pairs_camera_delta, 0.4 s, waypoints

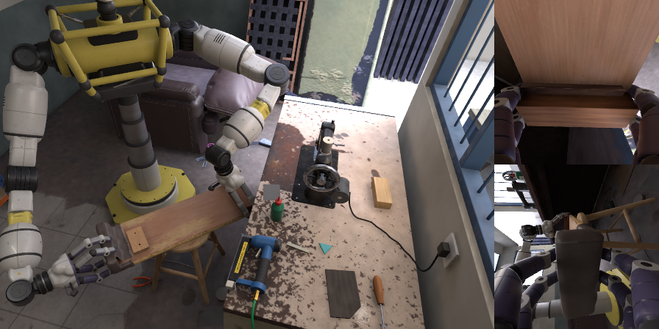R -588 382 1443, 78 -30 55, -14 77 62, 82, tips 29 -49 234, 29 58 235, -29 58 235, -29 -52 234. L -36 157 1716, 27 57 78, -50 -60 62, 202, tips 30 123 231, 29 -122 231, -29 -120 230, -29 122 229. Camera 1797, 3 -72 -69

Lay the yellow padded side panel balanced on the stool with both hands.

R: position x=+0 y=+4 z=+3 rotation rx=+0.1 ry=+0.4 rz=+0.3 grip=-15 thumb thumb_x=+0 thumb_y=+27 thumb_z=-8 index index_x=+0 index_y=-47 index_z=-13 middle middle_x=+0 middle_y=-47 middle_z=-13 ring ring_x=+0 ring_y=+42 ring_z=-12 | L: position x=+0 y=+3 z=+1 rotation rx=+0.0 ry=-0.3 rz=+0.3 thumb thumb_x=+0 thumb_y=-29 thumb_z=+8 index index_x=+0 index_y=+52 index_z=+12 middle middle_x=+0 middle_y=+35 middle_z=+10 ring ring_x=+0 ring_y=-38 ring_z=+11
